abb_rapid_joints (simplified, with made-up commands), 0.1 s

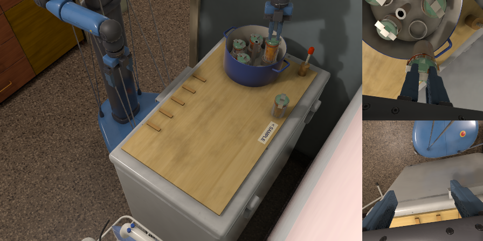R joints 0 -44 139 0 -95 0, 173 -215 987, 0 0 -100, 0 100 0, 94. L joints 4 25 95 12 -111 -64, 593 209 1103, 16 -18 -97, 90 42 7, 17. Torso joints 841. Base. Camera 921 -814 2000, -35 46 -82, 80 59 -1
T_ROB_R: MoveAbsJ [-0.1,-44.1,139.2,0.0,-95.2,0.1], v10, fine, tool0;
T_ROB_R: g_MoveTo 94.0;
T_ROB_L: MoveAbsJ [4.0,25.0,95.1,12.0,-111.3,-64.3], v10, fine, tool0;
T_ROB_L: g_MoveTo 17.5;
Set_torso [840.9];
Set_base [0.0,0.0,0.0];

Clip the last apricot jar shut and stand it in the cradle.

T_ROB_R: MoveAbsJ [0.0,-43.9,139.1,0.0,-95.3,0.0], v10, fine, tool0;
T_ROB_L: MoveAbsJ [3.9,24.3,92.0,11.3,-111.3,-74.7], v200, fine, tool0;
T_ROB_L: g_MoveTo 0.0;
